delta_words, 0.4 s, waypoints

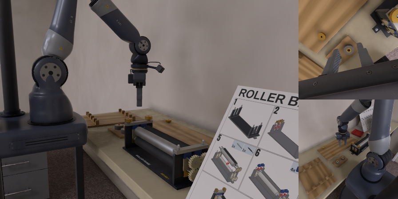R -39 195 1062, -1 100 -1, 3 -1 -100, 40. Base. Camera 337, 0 17 99, 100 0 0

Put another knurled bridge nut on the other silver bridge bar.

R right 17 down 38 away 83 tipaway 1 ccw 24 B500500500
